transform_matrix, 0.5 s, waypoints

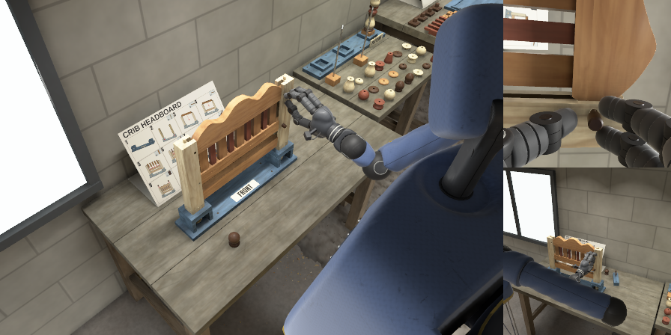R 733 -309 1043, 98 15 11, -11 -2 99, 17, tips 0 -20 176, 15 20 178, -15 19 178. Base. Camera -76 416 1889, 55 -39 -74, -57 -82 1
matrix: -0.152 -0.107 0.983 0.733 0.988 -0.017 0.151 -0.309 0.000 0.994 0.109 1.043; gripper: 0.017; thumb: 0.000 -0.020 0.176; index: 0.015 0.020 0.178; middle: -0.015 0.019 0.178
base: 0.000 0.000 0.000

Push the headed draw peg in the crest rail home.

matrix: -0.152 -0.107 0.983 0.716 0.988 -0.017 0.151 -0.312 0.000 0.994 0.109 1.044; gripper: 0.020; thumb: 0.000 -0.022 0.176; index: 0.015 0.021 0.178; middle: -0.015 0.020 0.178
